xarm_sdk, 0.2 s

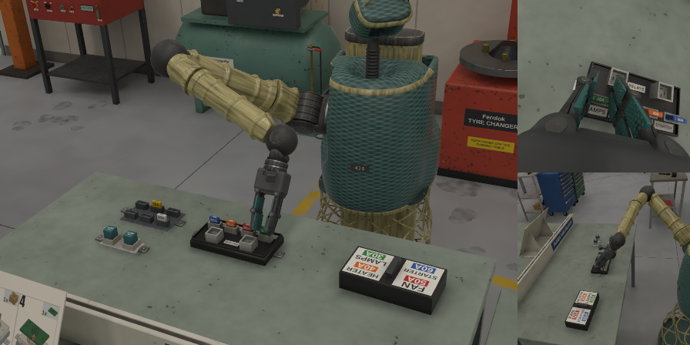R 698 -145 78, 59 -5 -80, -10 -99 -1, 28. Base. Camera 2070 419 1049, -81 -33 -48, -35 93 -5
arm.set_servo_cartesian([697.7, -144.6, 77.8, -179.5, -36.4, -6.0])
arm.set_gripper_position(211)
base.move(0.0, 0.0, 0.0)

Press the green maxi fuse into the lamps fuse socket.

arm.set_servo_cartesian([699.9, -145.7, 58.6, -180.1, -36.1, -5.7])
arm.set_gripper_position(0)
base.move(-0.1, 0.0, 0.0)
